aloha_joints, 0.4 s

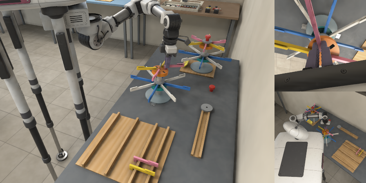R joints -33 106 81 119 70 91 -79, 591 -198 1000, -3 1 -100, -15 -99 0, 7. Torso joints 627. Base. Camera 206 -1047 1538, 20 77 -61, 97 -26 -1
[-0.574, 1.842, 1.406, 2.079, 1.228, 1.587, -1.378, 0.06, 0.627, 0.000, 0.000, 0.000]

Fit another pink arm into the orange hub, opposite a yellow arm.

[-0.571, 1.836, 1.417, 2.076, 1.231, 1.585, -1.376, 0.00, 0.627, 0.000, 0.000, 0.000]
